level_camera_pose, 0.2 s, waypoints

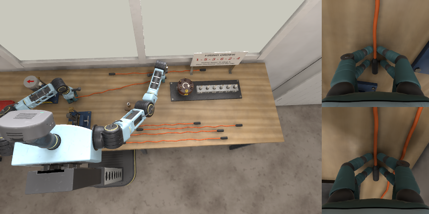R 14 1289 646, -2 100 10, -25 -10 96, 9, tips 19 -14 131, 19 11 131, -19 17 131, -19 -15 131. L -594 1290 490, -1 100 0, 25 1 -97, 6, tips 19 10 131, 19 -12 131, -19 -20 132, -19 20 131. Base. Camera 1306, 2 95 31, 100 -2 0
R504822411498600510475490596009t500500500i500500500m500500500r500500500 L352823372499600500525501403006t500500500i500500500m500500500r500500500 B500500500

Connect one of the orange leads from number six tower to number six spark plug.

R503824412497599510475490596000t500505500i500495500m500499499r500499500 L352825372500600500525500403000t500495500i500505500m500501500r500495500
